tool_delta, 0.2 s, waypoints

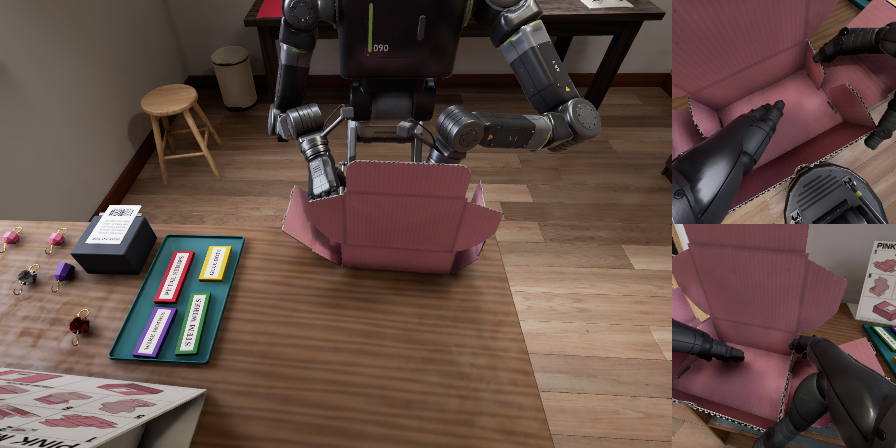R 11 611 603, 54 82 -19, -17 -11 -98, 96, tips 19 -28 114, 21 119 116, 4 121 116, -12 119 114, -28 115 94. L 134 632 630, -27 85 46, 19 -42 89, 30, tips 55 -104 75, 27 -144 97, 5 -154 101, -18 -146 97, -40 -122 86. Base. Camera 1454, -3 74 67, 100 4 0

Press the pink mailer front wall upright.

R498507502499500500500t497507503i500497501m501499500r500496502l500498502 L494501512489501497485i500501499m493515514r498501502l500500499 B500500500
